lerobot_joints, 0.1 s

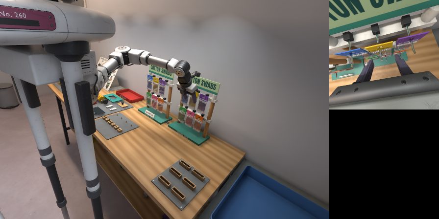R joints -17 107 87 111 104 80 101, 701 -330 1046, 50 -17 -85, -32 -95 0, 60. Torso joints 660. Base. Camera -168 -572 1404, 81 37 -45, 46 -88 10
{"j1.pos": -17.4, "j2.pos": 106.5, "j3.pos": 86.7, "j4.pos": 111.1, "j5.pos": 104.4, "j6.pos": 79.7, "j7.pos": 101.4, "grip.pos": 54, "t1.pos": 659.6, "forward.pos": 0.0, "left.pos": 0.0, "turn_left.pos": 0.0}

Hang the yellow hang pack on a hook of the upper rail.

{"j1.pos": -19.2, "j2.pos": 109.1, "j3.pos": 83.0, "j4.pos": 115.0, "j5.pos": 101.5, "j6.pos": 82.0, "j7.pos": 99.4, "grip.pos": 54, "t1.pos": 659.6, "forward.pos": -0.1, "left.pos": 0.0, "turn_left.pos": 0.0}
